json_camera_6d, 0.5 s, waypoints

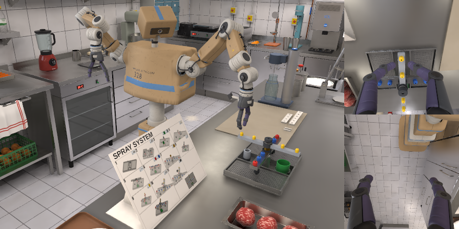R -415 -212 1687, -1 92 40, 83 23 -51, 126, tips 0 -74 146, 0 74 147. L 324 48 1378, -1 92 40, 59 -32 74, 27, tips 0 22 146, 0 -21 146. Base. Camera 774, 1 -92 -40
{"right": {"position": [-0.415, -0.212, 1.687], "rotation": [0.563, -0.327, 0.759, 0.826, 0.234, -0.512], "gripper": 0.126, "thumb": [0.000, -0.074, 0.146], "index": [0.000, 0.074, 0.147]}, "left": {"position": [0.324, 0.048, 1.378], "rotation": [-0.805, -0.244, 0.540, 0.593, -0.320, 0.739], "gripper": 0.027, "thumb": [0.000, 0.022, 0.146], "index": [0.000, -0.021, 0.146]}, "base": [0.000, 0.000, 0.000]}

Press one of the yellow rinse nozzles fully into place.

{"right": {"position": [-0.415, -0.212, 1.687], "rotation": [0.563, -0.326, 0.760, 0.826, 0.234, -0.512], "gripper": 0.126, "thumb": [0.000, -0.074, 0.146], "index": [0.000, 0.074, 0.147]}, "left": {"position": [0.325, 0.077, 1.390], "rotation": [-0.805, -0.244, 0.541, 0.593, -0.319, 0.739], "gripper": 0.027, "thumb": [0.000, 0.022, 0.146], "index": [0.000, -0.021, 0.146]}, "base": [0.000, 0.000, 0.000]}
